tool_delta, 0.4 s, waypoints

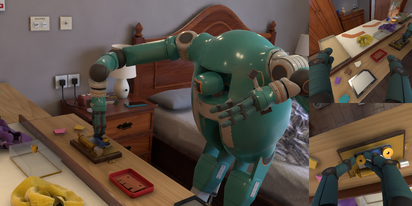R -185 568 1343, 0 100 -1, 41 -1 -91, 16, tips 0 -18 145, 12 15 146, -12 15 147. L 195 323 932, -91 41 -8, -1 17 99, 126, tips 0 75 145, 12 -74 147, -12 -74 147. Base. Camera 630, 2 31 95, 100 -7 0

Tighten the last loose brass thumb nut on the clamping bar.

R499500501500501522512t500493500i500508500m500507500 L500500500 B500500500
